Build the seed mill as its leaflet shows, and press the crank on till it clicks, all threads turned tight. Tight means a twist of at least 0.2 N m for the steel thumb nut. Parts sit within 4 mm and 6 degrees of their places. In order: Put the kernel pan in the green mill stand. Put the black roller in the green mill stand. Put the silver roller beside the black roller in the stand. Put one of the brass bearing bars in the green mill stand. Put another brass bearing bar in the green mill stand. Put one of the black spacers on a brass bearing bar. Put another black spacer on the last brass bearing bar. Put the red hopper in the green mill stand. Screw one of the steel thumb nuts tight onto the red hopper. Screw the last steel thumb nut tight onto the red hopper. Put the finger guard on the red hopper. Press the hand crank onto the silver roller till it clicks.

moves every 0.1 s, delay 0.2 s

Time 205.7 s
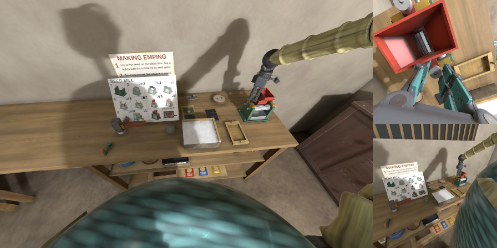C550 R611625409501600498452499412030e628504309

R499500500499445501500
R499499500500445501500e517516496
R500500500500446501500
R499499500500446501500
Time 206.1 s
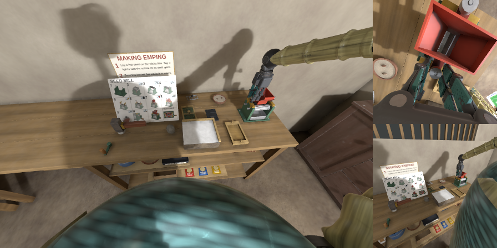C550 R611625409501600498533497405030e638513307

R499500500500447501500
R500500500500447501500
R500500499500447501500
R499499500500448501500
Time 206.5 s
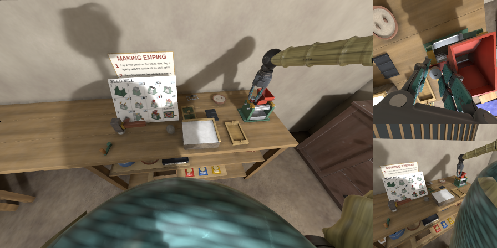C550 R611625409501600498591498459030e644520305

R499500500500448500500
R499500500500448500500
R499500500499448501500
R500500500499448501500
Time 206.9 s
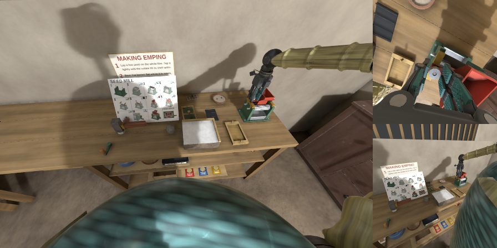C550 R611625409502600499593499537030e649526304

R500499500500448501500
R499500499500448501500
R499499500500448500500
R499500500500448500500
